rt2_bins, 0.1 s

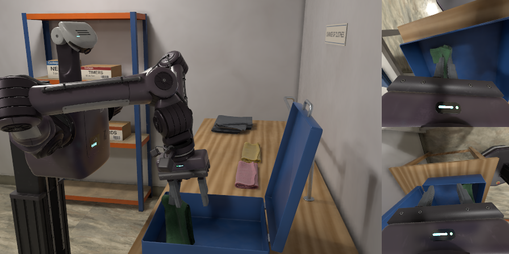R 512 -310 292, 17 13 -98, -98 3 -17, 54. L 401 -42 148, -7 -25 -97, 27 93 -26, 7. Base. Camera 650 -1049 674, -18 95 -26, 98 19 0

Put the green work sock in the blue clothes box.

0 128 128 128 128 128 128 129 128 133 123 128 128 128 245 128 128 128
